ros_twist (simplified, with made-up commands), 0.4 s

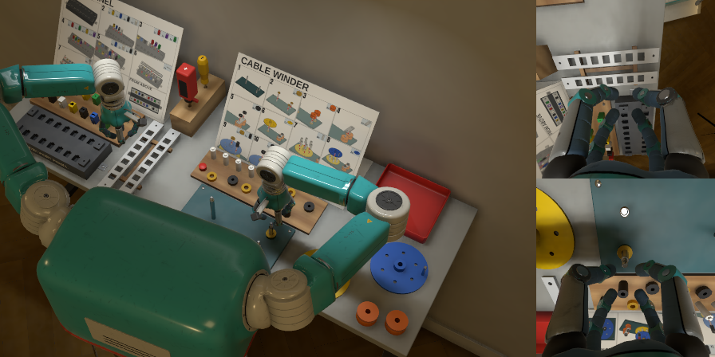R 382 -116 96, 0 -1 -100, 80 60 -1, 38, tips 0 -25 123, 25 0 123, 0 26 123, -25 0 123. L 409 326 185, -1 0 -100, -84 -54 1, 28, tips 0 21 123, 21 0 123, 0 -21 123, -21 0 123. Base. Camera -544 -460 1675, 53 21 -82, 37 -93 1

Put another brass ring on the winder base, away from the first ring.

right_twist: {linear: {x: 0.217, y: -0.003, z: -0.029}, angular: {x: 0.02, y: 0.01, z: 0.00}}
right_gripper: {position: 0.037}
right_thumb: {thumb_x: 0.000, thumb_y: 0.000, thumb_z: 0.000}
right_index: {index_x: 0.000, index_y: 0.000, index_z: 0.000}
right_middle: {middle_x: 0.000, middle_y: 0.000, middle_z: 0.000}
right_ring: {ring_x: 0.000, ring_y: 0.000, ring_z: 0.000}
left_twist: {linear: {x: 0.000, y: 0.000, z: 0.000}, angular: {x: 0.00, y: 0.00, z: 0.00}}
left_gripper: {position: 0.028}
left_thumb: {thumb_x: 0.000, thumb_y: 0.000, thumb_z: 0.000}
left_index: {index_x: 0.000, index_y: 0.000, index_z: 0.000}
left_middle: {middle_x: 0.000, middle_y: 0.000, middle_z: 0.000}
left_ring: {ring_x: 0.000, ring_y: 0.000, ring_z: 0.000}
cmd_vel: {linear: {x: 0.000, y: 0.000}, angular: {z: 0.000}}
